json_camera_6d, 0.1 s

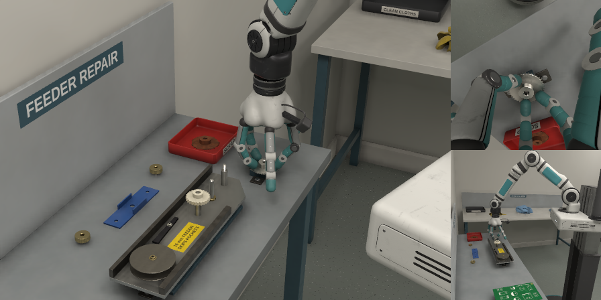R 77 19 1360, -2 87 50, -96 -15 23, 32, tips 0 -24 147, 113 -36 129, 14 19 147, -14 19 146, -112 -37 129. Base. Camera 725, 2 -87 -50
{"arm": {"position": [0.077, 0.019, 1.360], "rotation": [-0.279, 0.474, -0.835, -0.960, -0.153, 0.234], "gripper": 0.032, "thumb": [0.000, -0.024, 0.147], "index": [0.113, -0.036, 0.129], "middle": [0.014, 0.019, 0.147], "ring": [-0.014, 0.019, 0.146], "little": [-0.112, -0.037, 0.129]}, "base": [0.000, 0.000, 0.000]}

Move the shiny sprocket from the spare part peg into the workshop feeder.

{"arm": {"position": [0.077, 0.019, 1.360], "rotation": [-0.278, 0.475, -0.835, -0.961, -0.153, 0.232], "gripper": 0.028, "thumb": [0.000, -0.021, 0.147], "index": [0.112, -0.036, 0.130], "middle": [0.012, 0.016, 0.147], "ring": [-0.012, 0.017, 0.146], "little": [-0.113, -0.037, 0.129]}, "base": [0.000, 0.000, 0.000]}
